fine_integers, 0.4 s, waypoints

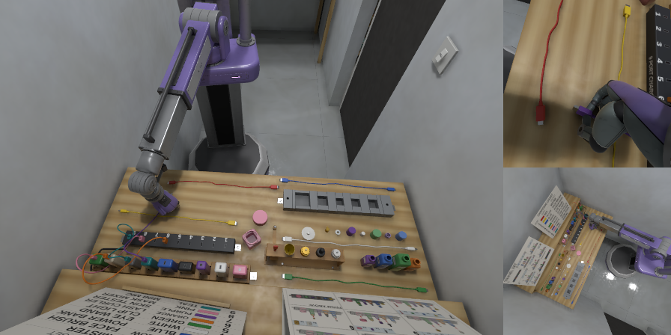R 613 -209 4, -45 -40 -80, 46 66 -59, 0, tips 18 37 104, 19 57 104, 7 33 71, -8 29 65, -17 31 57. Base. Camera 1076 106 891, -55 3 -83, 9 100 -2
61262,-20931,403,-8780,-25699,7879,0,1792,3689,10365,1903,5673,10377,687,3251,7092,-772,2880,6456,-1682,3125,5690,0,0,0

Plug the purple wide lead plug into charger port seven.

61075,-21128,244,-8570,-25624,8273,32,1792,3588,10374,1903,5785,10381,681,3250,7071,-772,2879,6544,-1611,3127,5803,2,3,1
